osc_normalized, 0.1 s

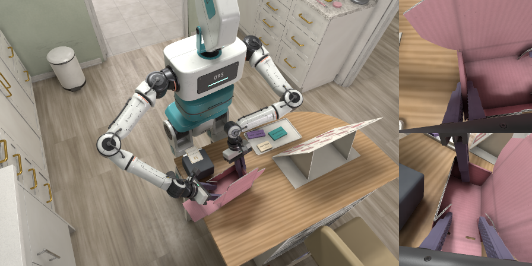R 452 -173 31, 16 72 -68, 96 5 27, 59. L 433 -20 19, 47 2 -88, 4 -100 0, 9. Base. Camera 834 -520 1183, -50 31 -81, 52 85 1

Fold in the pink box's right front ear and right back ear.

[-0.004, -0.010, 0.050, 0.000, 0.000, 0.000, 0.07, 0.000, 0.000, 0.000, 0.000, 0.000, 0.000, 0.90, 0.000, 0.000, 0.000]
